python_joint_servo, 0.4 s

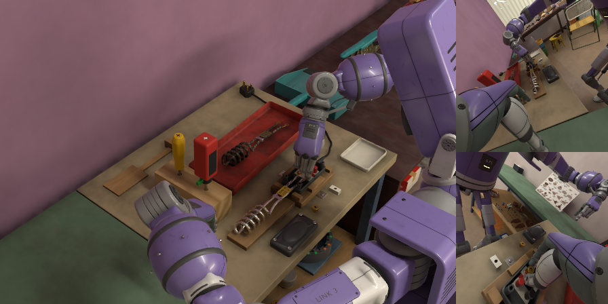R joints 122 45 -97 99 124 -67 -69, 455 -93 902, 0 0 -100, -40 92 0, 8, tips 15 30 124, 16 63 125, 6 43 71, -10 40 64. L joints 117 82 -77 102 122 -78 -58, 435 324 983, 1 0 -100, -23 97 0, 66, tips 15 8 124, 16 -102 125, 6 -43 74, -10 -40 66. Torso joints 370. Base. Camera -154 909 1926, 51 -57 -64, -74 -68 2
right.servo_j([2.122, 0.794, -1.701, 1.724, 2.168, -1.166, -1.212])
right.gripper.move(0.008)
right.move_thumb(0.015, 0.030, 0.124)
right.move_index(0.016, 0.063, 0.125)
right.move_middle(0.006, 0.043, 0.071)
right.move_ring(-0.010, 0.040, 0.064)
left.servo_j([2.037, 1.437, -1.346, 1.782, 2.136, -1.362, -1.016])
left.gripper.move(0.066)
left.move_thumb(0.015, 0.008, 0.124)
left.move_index(0.016, -0.102, 0.125)
left.move_middle(0.006, -0.043, 0.074)
left.move_ring(-0.010, -0.040, 0.066)
torso.move(0.370)
base.move(0.000, 0.000, 0.000)

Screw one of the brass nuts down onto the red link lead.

right.servo_j([2.123, 0.799, -1.701, 1.726, 2.163, -1.154, -1.190])
right.gripper.move(0.000)
right.move_thumb(0.015, 0.040, 0.123)
right.move_index(0.017, 0.052, 0.123)
right.move_middle(0.006, 0.044, 0.073)
right.move_ring(-0.010, 0.040, 0.065)
left.servo_j([2.037, 1.436, -1.346, 1.781, 2.134, -1.363, -1.015])
left.move_middle(0.006, -0.044, 0.074)
